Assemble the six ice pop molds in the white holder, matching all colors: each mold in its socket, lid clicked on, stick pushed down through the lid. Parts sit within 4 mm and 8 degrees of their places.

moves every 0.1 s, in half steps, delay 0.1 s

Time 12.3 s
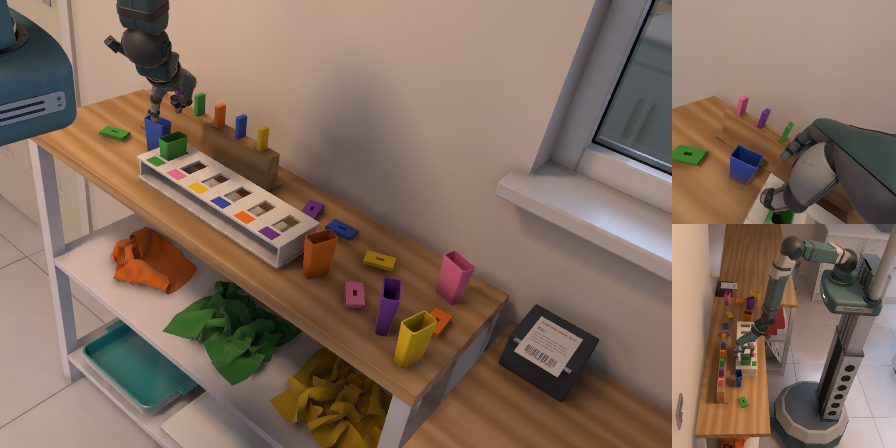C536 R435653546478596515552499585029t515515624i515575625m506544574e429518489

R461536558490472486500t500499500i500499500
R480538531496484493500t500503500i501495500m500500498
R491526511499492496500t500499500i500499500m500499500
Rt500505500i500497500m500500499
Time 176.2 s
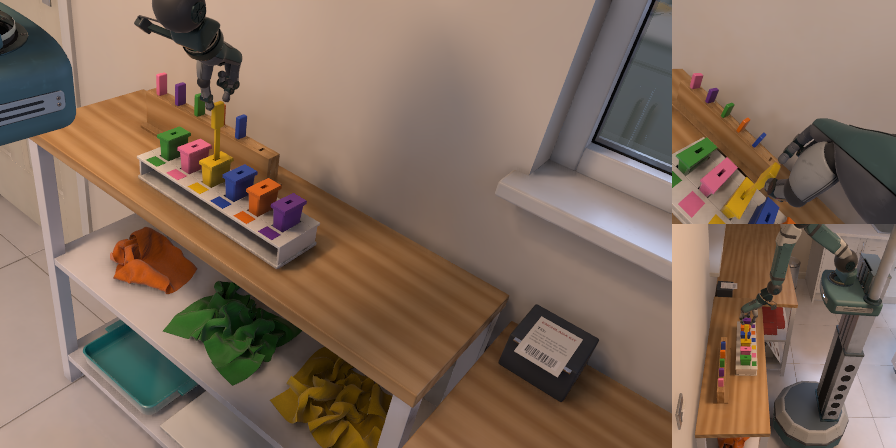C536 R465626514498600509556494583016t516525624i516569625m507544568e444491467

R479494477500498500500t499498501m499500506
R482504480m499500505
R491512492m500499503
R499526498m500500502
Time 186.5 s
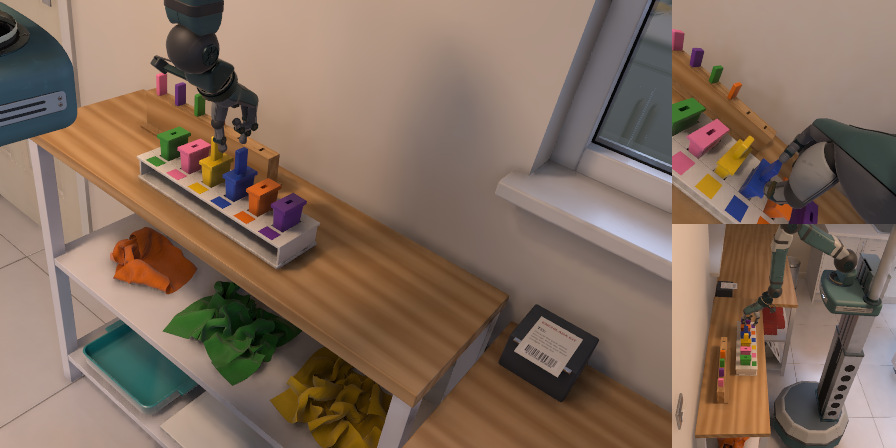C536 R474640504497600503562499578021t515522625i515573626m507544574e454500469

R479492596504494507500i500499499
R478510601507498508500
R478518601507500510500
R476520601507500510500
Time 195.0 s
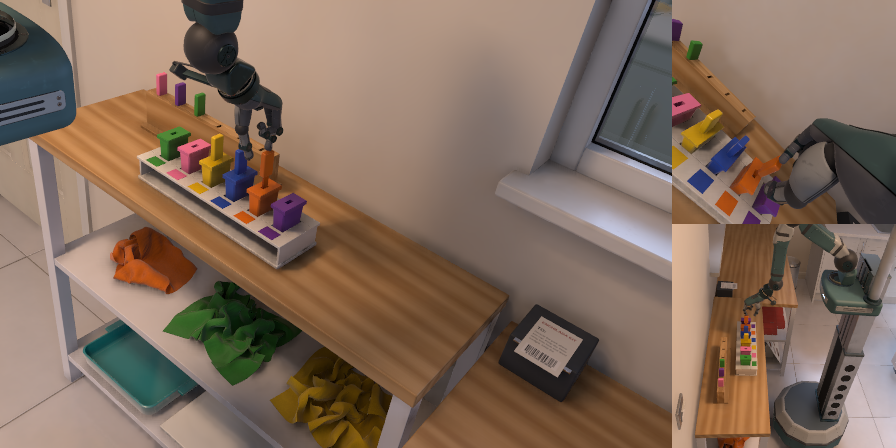C536 R487640491507600498563497578018t515524624i515570625m506544573e463501462

R501544498i501501501
R501530498
hold
hold
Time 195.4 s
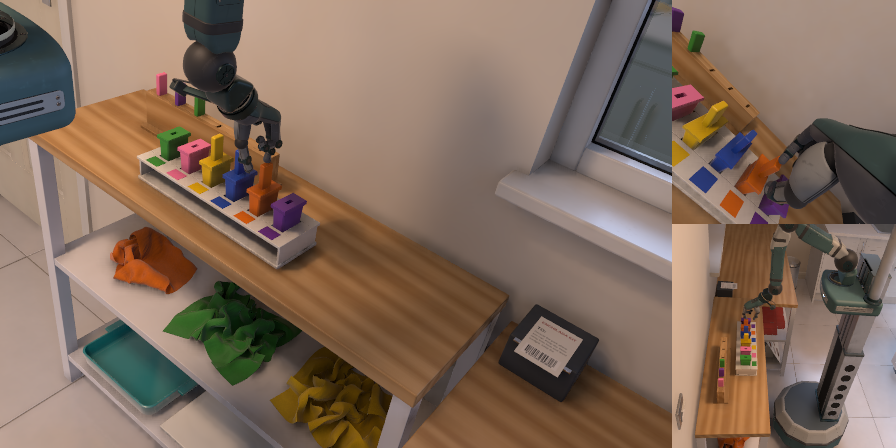C536 R487644491508600499563496578018t515524624i516569625m506544573e464505464

Ri500502501
R499516496i500503501
R497494497
R493470506497500505500t500498500i500505501
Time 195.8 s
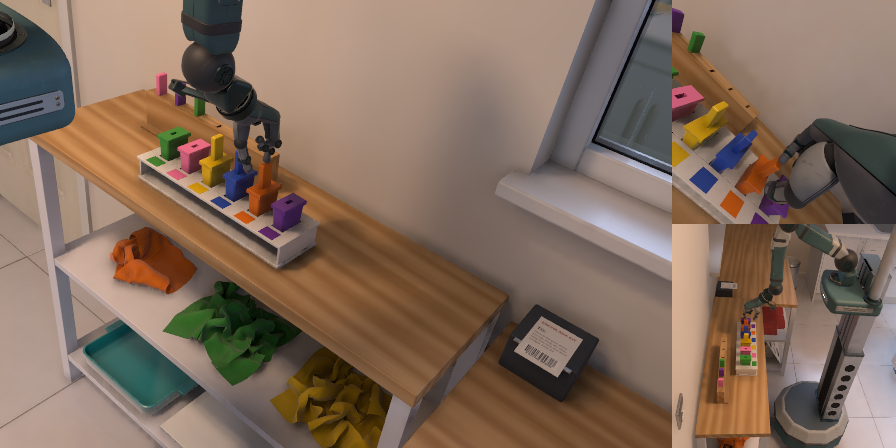C536 R487644491508600499563496578018t515524624i515570625m506544573e464504463

R483460541502496506500i500502500
R466468573504492507500i499500500m500500501
R455488593507490508500
R453506600507492510500
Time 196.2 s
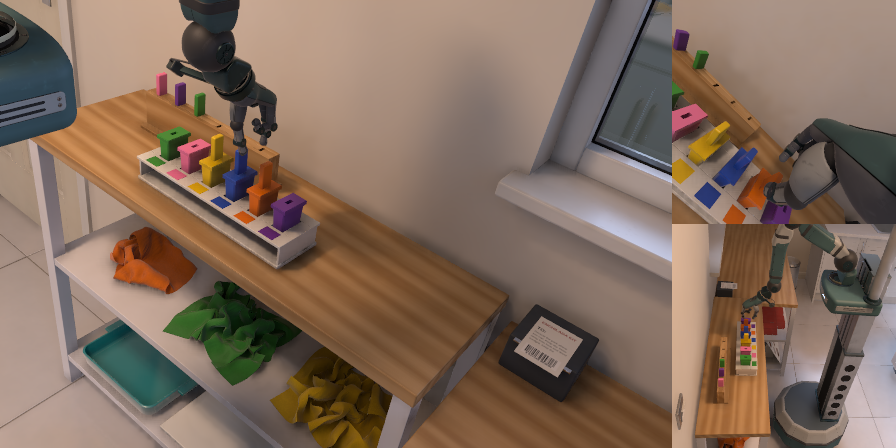C536 R482638501504600501560497580021t515522624i515573626m506544574e456499466

R452514598509496510500
R450514598510498512500
R448514597510500514500
R450516598510500514500
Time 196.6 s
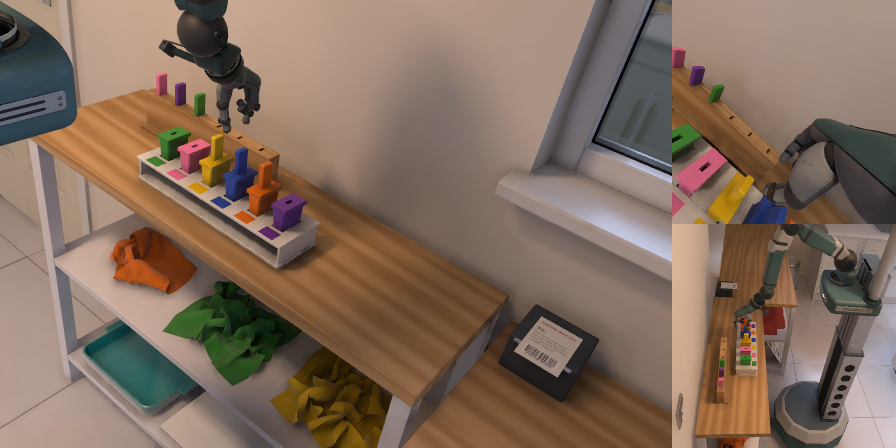C536 R472640522495600507558497581021t515522624i515572626m506544574e449504475

R450516598508502512500
R450516598508502514500
R450514597508502512500
R452514596508500512500
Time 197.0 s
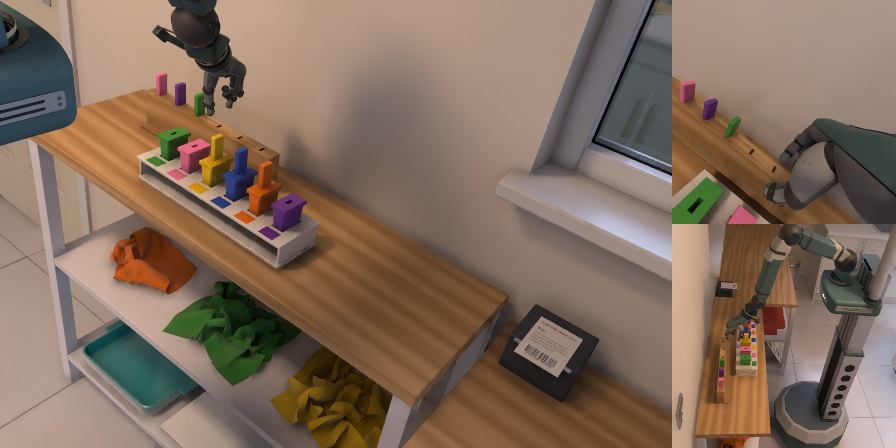C536 R461644542486598512559499580021t515522624i515572626m506544574e441512482

R454514591505500511500
R458514584505500509500
R467510564504498505500
R478506544503498503500
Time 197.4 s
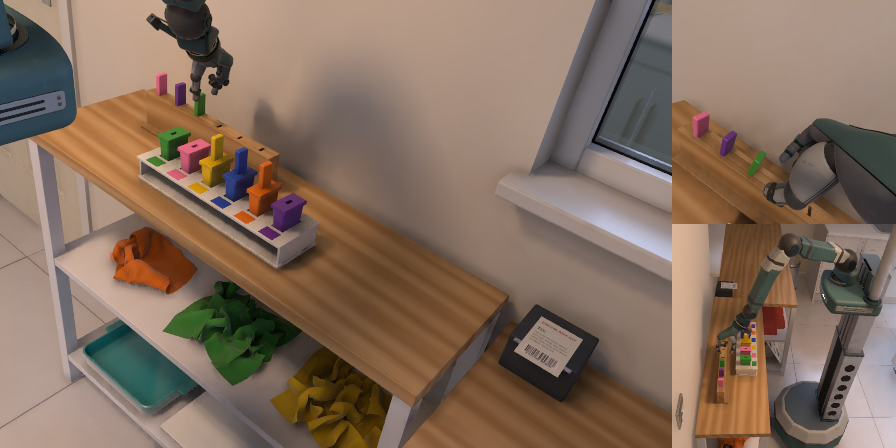C536 R451647562479597515559500581021t515522624i515572626m506544574e436520487

R488502522
hold
R500500500
hold
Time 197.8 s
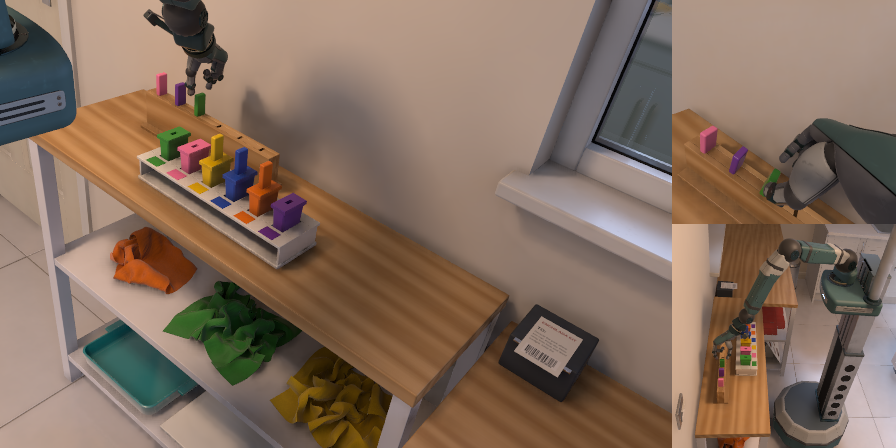C536 R450647565478596516559500581021t515522624i515572626m506544574e435522488

R500502500t500504500i500492499
R499512498
R501522498
R501526498t500503500i501495500
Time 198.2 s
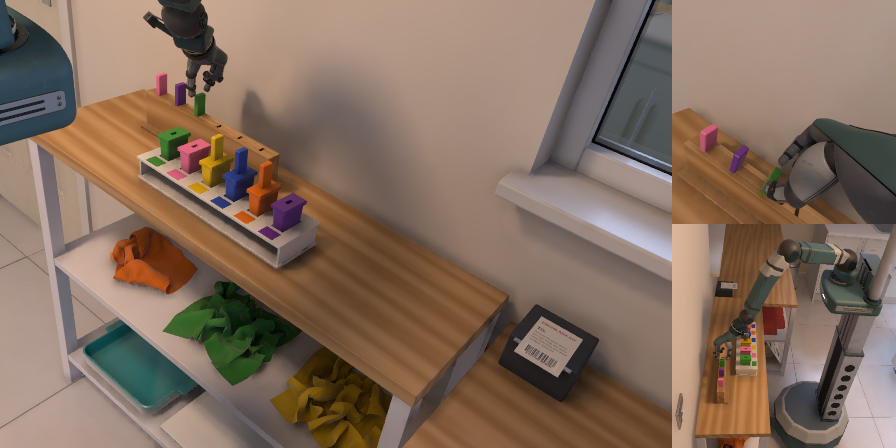C536 R450650565478596516559500581014t515526624i515565625m506544574e435524489

R500524500t500503500
R500514500i501496500
Rt500501500i500498499
Rt500507498i501492497m500500498
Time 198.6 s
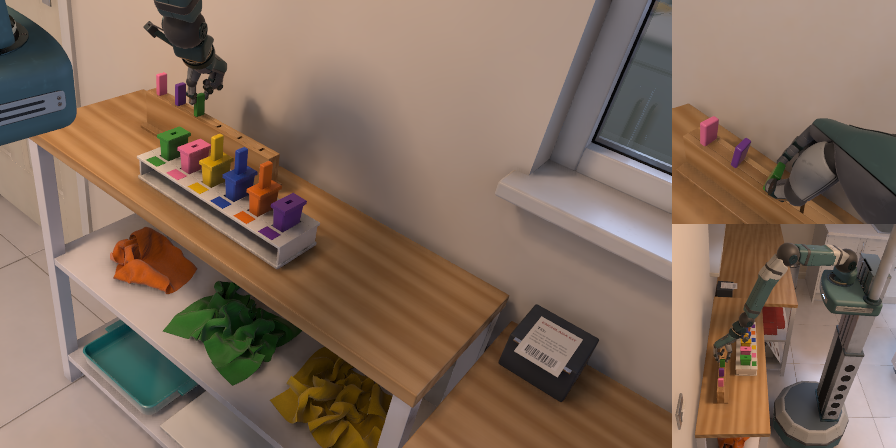C536 R450653565478596516559500581012t515527624i516563625m506544574e435526489

Rt501514496i502486495m500500497
R500496500t501516495i502485495m500500497
R500466500m500500497
R500432500t501515496m500500497
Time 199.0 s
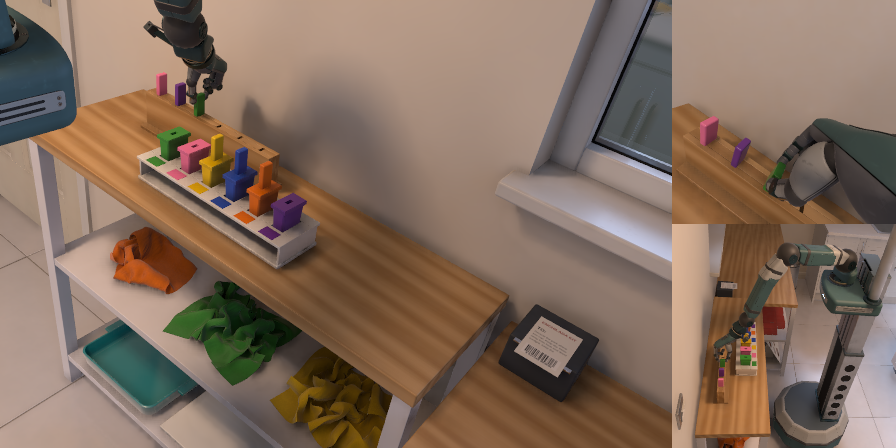C536 R450648565478596516559500581010t515528624i515562625m506544571e435524489

R500418500m500500497
R499420498m500500497
R499412498
R499404490m500500497
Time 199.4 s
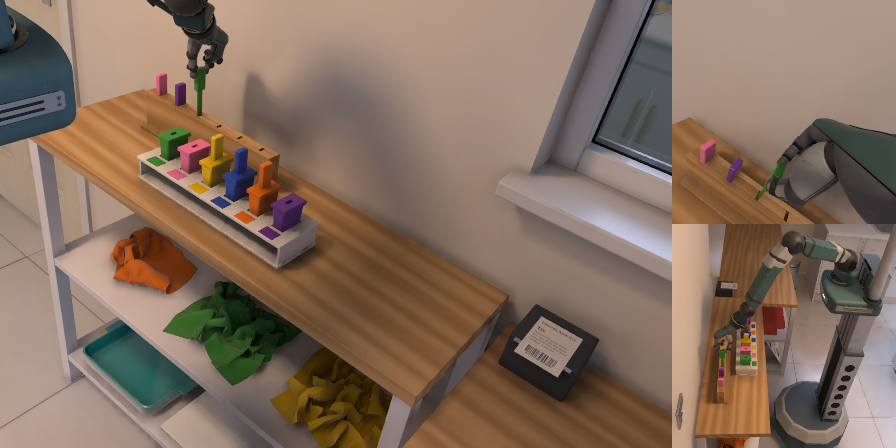C536 R450630564478596516559500581010t515528624i515562625m507544567e434510484

R499420461498502501500
R496450432496502501500m500500497
R495494420496502501500
R495528422498502501500
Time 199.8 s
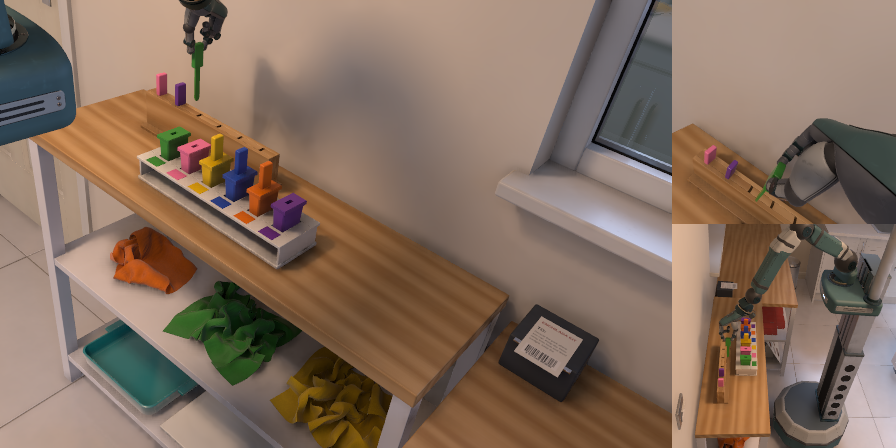C536 R449623550478596515560501580010t515528624i515562625m507544564e433496477

R496538439498502501500m500501498
R497530457498502501500
R499516477
hold
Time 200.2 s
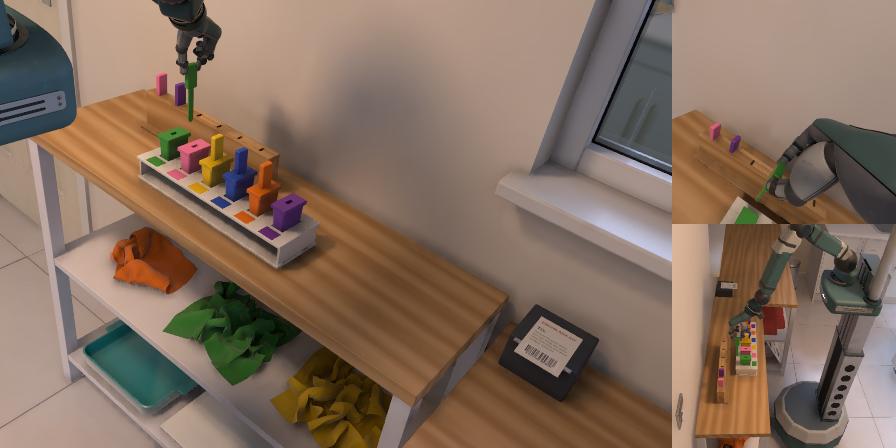C536 R448628543478596515561502579010t515528624i515562625m507545563e434497477

hold
hold
R482500474501500502500
R467502452
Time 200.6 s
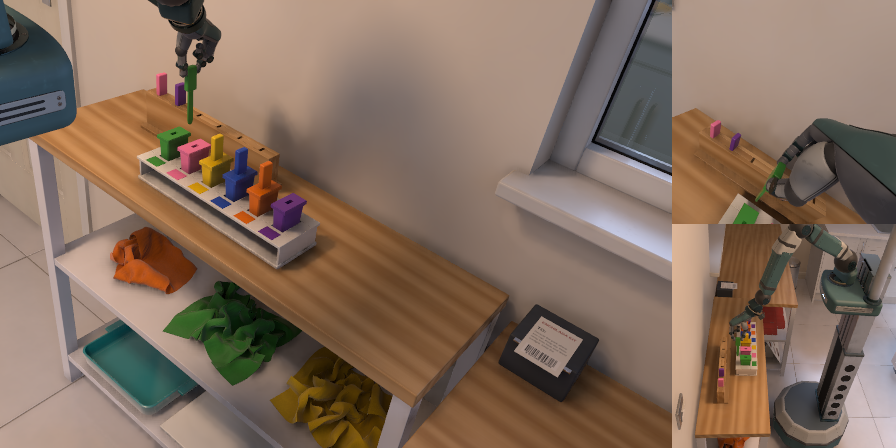C536 R447628541478596515561502579010t515528624i515562625m507545562e434496476

R467504453501500502500
R480506475501500502500
R491508492
R498510499
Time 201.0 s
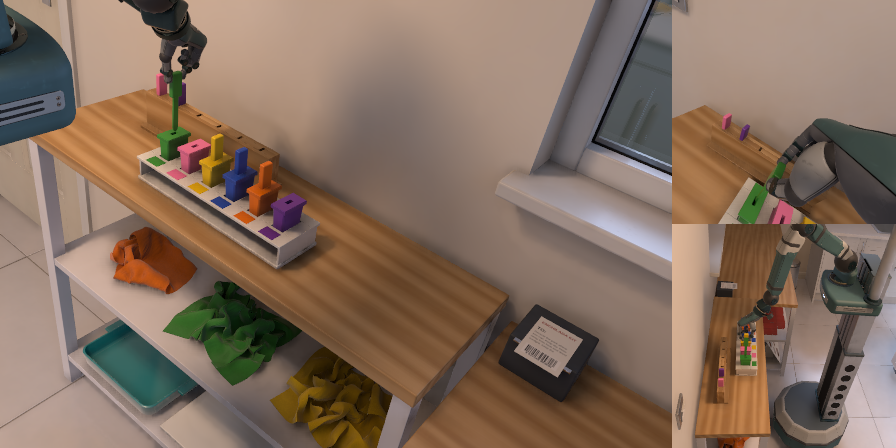C536 R443630535477596515561502579010t515528624i515562625m507545562e432495476

R499512498
R499514498
R499512498
R500510500
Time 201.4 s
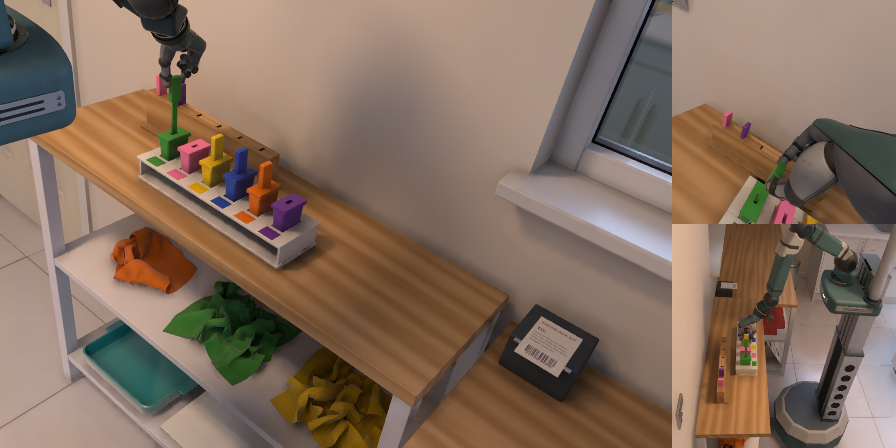C536 R443631534477596516561502579010t515528624i515562625m507545562e433497477

R498516501502502501500
R496520499503504503500
R498518499
hold
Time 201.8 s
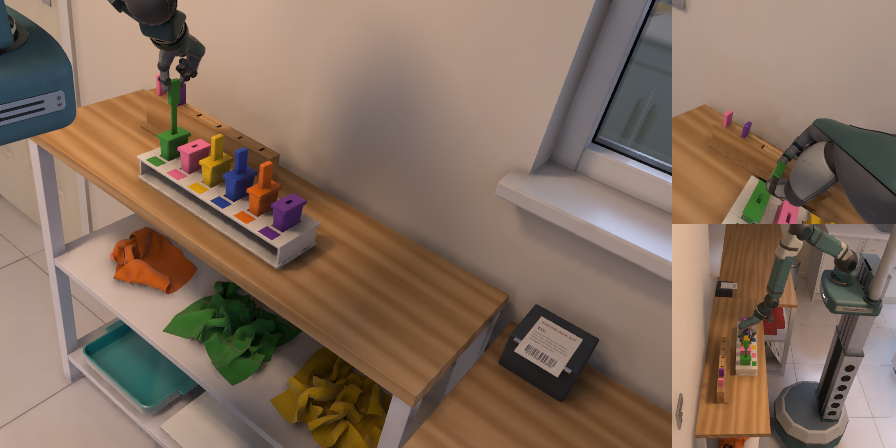C536 R442634535476595517563502578010t515528624i515562625m507545562e433499478

hold
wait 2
R500502500t501508498i501493498
R500500500502500499500t501500500i500499500
R500498500t500498500i500502500
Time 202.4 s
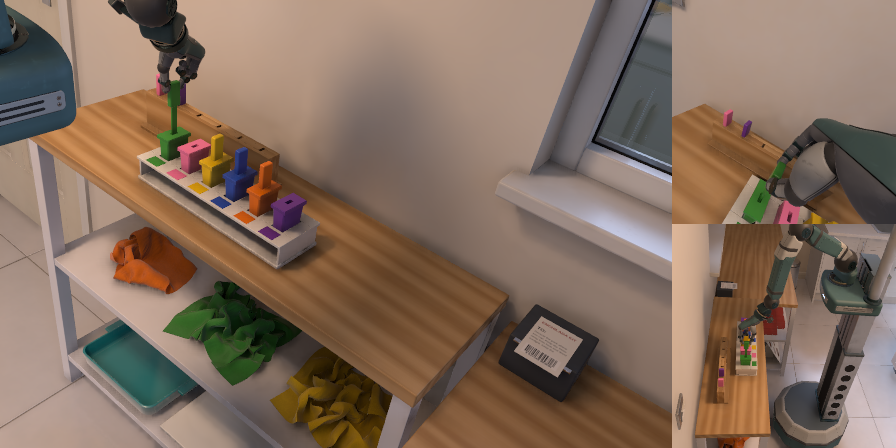C536 R442634535476595518563501578012t516527624i515563625m507545562e433499479

R500494500500500500500t500496500i500504500
R500476500
R499458496
R488466481500498500500i500503500m500499505
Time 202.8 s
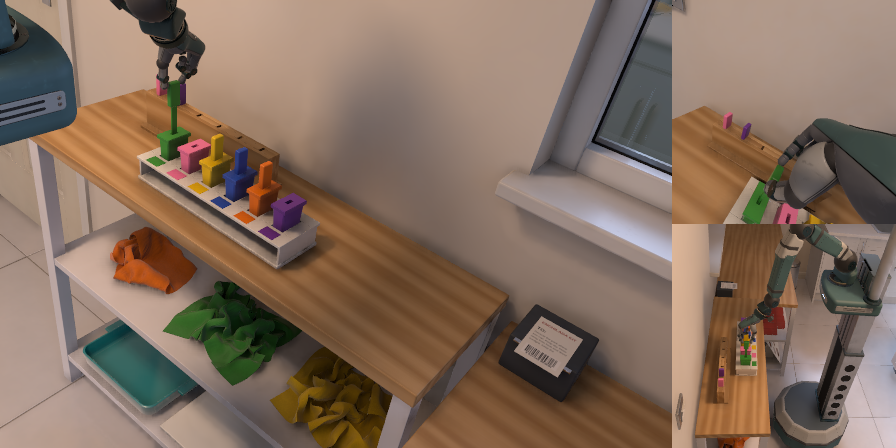C536 R442629534476595518563501578017t515524624i515566625m507545562e432495476

R476486468500496500500i500503500m500498507
R480504477m500498508
R491512492m500500506
R498524499t500500501i500501501m500500502
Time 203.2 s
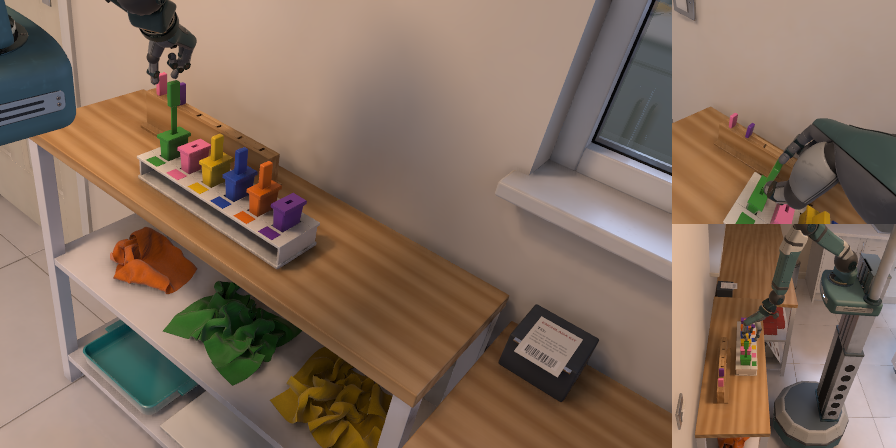C536 R439628530476595518561501579017t515524624i515569625m507543571e431494475

R499534498m500500502
R499546496m499500502
R499552496i499502500
R499554498
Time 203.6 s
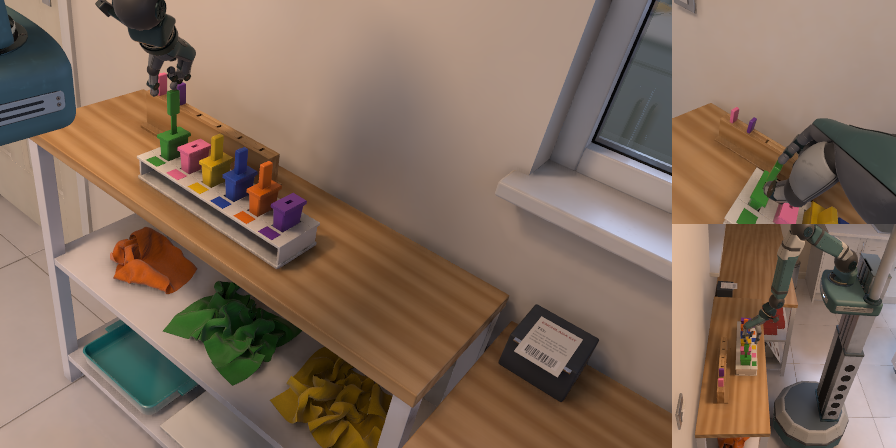C536 R439636530476595518561500579017t515524625i516568625m506543573e432500479

R499552498i499503500
R499548498
R499544498i499503501
R499530498
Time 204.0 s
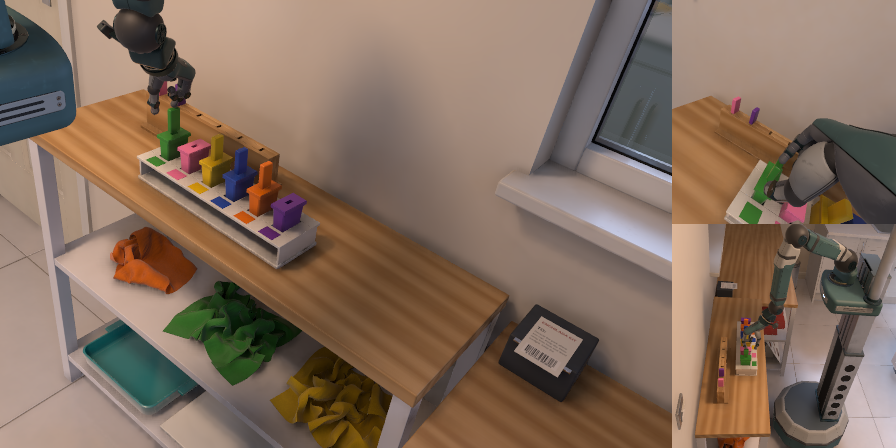C536 R439644530476595518561500579017t515524625i515569625m506543574e433508483

R497518497i499503501
Ri499504501
R496518499i499505501
R496514499
R496494501
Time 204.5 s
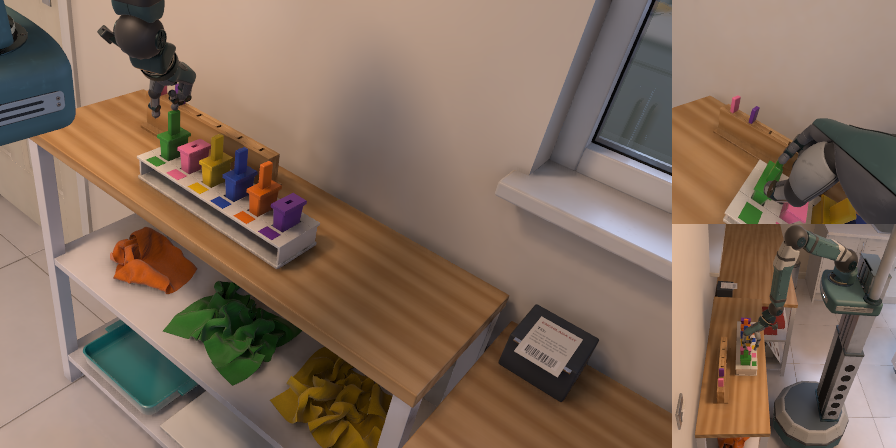C536 R439644530477595519561499579017t515524625i516568625m506543574e433508483

R495472510t500498500i498507502
R495466547499498502500i499504501m500500501
R497476580501498502500i500499500
R498498599502498501500i501497499
